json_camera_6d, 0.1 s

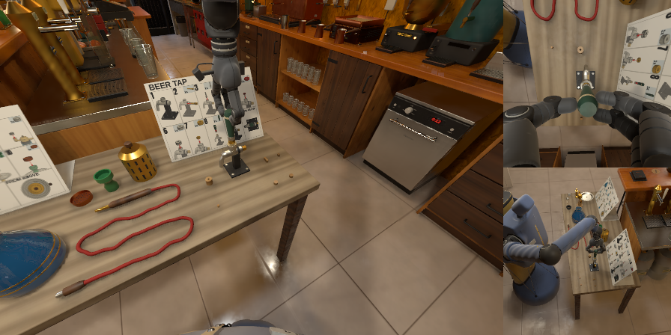R -67 -155 593, -1 69 73, -44 -66 61, 25, tips 0 -26 159, 15 22 160, -15 20 160. Head 2 45. Camera 540, 0 -71 -71
{"arm": {"position": [-0.067, -0.155, 0.593], "rotation": [-0.898, 0.311, -0.312, -0.440, -0.656, 0.613], "gripper": 0.025, "thumb": [0.000, -0.026, 0.159], "index": [0.015, 0.022, 0.160], "middle": [-0.015, 0.020, 0.160]}, "head": [0.038, 0.781]}

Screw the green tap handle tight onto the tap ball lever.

{"arm": {"position": [-0.069, -0.153, 0.593], "rotation": [-0.895, 0.316, -0.316, -0.447, -0.654, 0.610], "gripper": 0.033, "thumb": [0.000, -0.031, 0.159], "index": [0.015, 0.028, 0.160], "middle": [-0.015, 0.026, 0.160]}, "head": [0.039, 0.781]}
